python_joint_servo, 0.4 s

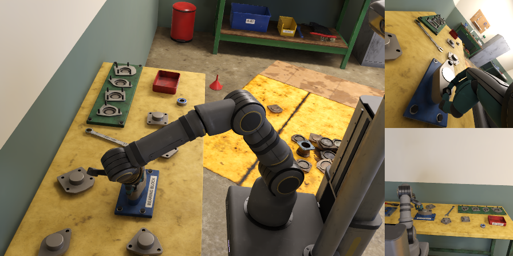R joints -15 29 7 87 -32 92 137, 459 47 65, -1 -4 -100, -31 -95 4, 6, tips 15 26 90, 15 51 92, 5 38 53. Torso joints 469. Base. Camera 355 809 836, -4 -81 -58, -99 -3 11
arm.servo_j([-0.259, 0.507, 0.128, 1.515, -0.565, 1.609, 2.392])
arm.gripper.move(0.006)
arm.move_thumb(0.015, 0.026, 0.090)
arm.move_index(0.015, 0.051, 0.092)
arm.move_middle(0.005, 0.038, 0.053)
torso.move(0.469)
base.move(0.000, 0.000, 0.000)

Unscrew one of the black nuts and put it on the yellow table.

arm.servo_j([-0.201, 0.153, 0.184, 2.011, -0.853, 0.996, 1.825])
arm.gripper.move(0.000)
arm.move_thumb(0.016, 0.046, 0.079)
arm.move_index(0.019, 0.032, 0.078)
